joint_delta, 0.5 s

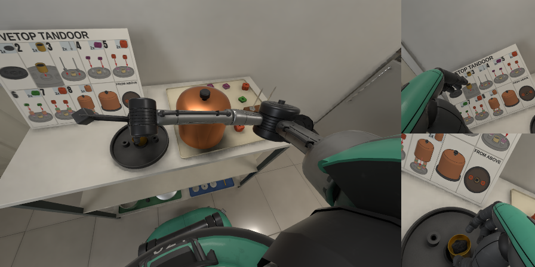R joints 67 24 -75 118 26 -90 94, 457 61 61, 4 28 -96, 99 -12 0, 25, tips 16 19 124, 15 76 126, 6 43 70, -10 41 61, -21 39 56. L joints 105 104 -52 139 96 -65 45, 396 271 365, 34 -25 -91, -94 0 -35, 96, tips 15 12 123, 21 -106 124, 4 -106 125, -13 -107 122, -28 -104 102. Torso joints 205. Base. Camera 148 -29 443, 53 -24 -82, -34 -94 6

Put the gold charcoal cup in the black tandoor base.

R505505511510512489495510t498492500i499506500m500501504r500500505l500500503 B500500501
